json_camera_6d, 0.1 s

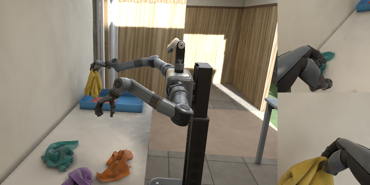R -417 -202 2180, -68 65 33, -71 -70 -7, 0, tips 17 45 121, 25 58 125, 6 57 125, -13 51 121. L -188 123 1397, -3 95 30, 94 13 -32, 50, tips 17 -14 124, 27 -80 125, 6 -80 125, -16 -80 121. Base. Camera 1605, 3 -95 -30
{"right": {"position": [-0.417, -0.202, 2.180], "rotation": [-0.186, 0.279, -0.942, -0.708, -0.703, -0.068], "gripper": 0.000, "thumb": [0.017, 0.045, 0.121], "index": [0.025, 0.058, 0.125], "middle": [0.006, 0.057, 0.125], "ring": [-0.013, 0.051, 0.121]}, "left": {"position": [-0.188, 0.123, 1.397], "rotation": [0.346, -0.272, 0.898, 0.938, 0.130, -0.322], "gripper": 0.050, "thumb": [0.017, -0.014, 0.124], "index": [0.027, -0.080, 0.125], "middle": [0.006, -0.080, 0.125], "ring": [-0.016, -0.080, 0.121]}, "base": [0.000, 0.000, 0.000]}

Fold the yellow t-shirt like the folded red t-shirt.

{"right": {"position": [-0.424, -0.206, 2.198], "rotation": [-0.159, 0.285, -0.945, -0.694, -0.713, -0.098], "gripper": 0.000, "thumb": [0.021, 0.070, 0.108], "index": [0.023, 0.038, 0.116], "middle": [0.006, 0.047, 0.120], "ring": [-0.013, 0.051, 0.121]}, "left": {"position": [-0.187, 0.123, 1.397], "rotation": [0.346, -0.272, 0.898, 0.938, 0.129, -0.322], "gripper": 0.050, "thumb": [0.017, -0.014, 0.124], "index": [0.026, -0.080, 0.125], "middle": [0.006, -0.080, 0.125], "ring": [-0.015, -0.081, 0.121]}, "base": [0.000, 0.000, 0.000]}
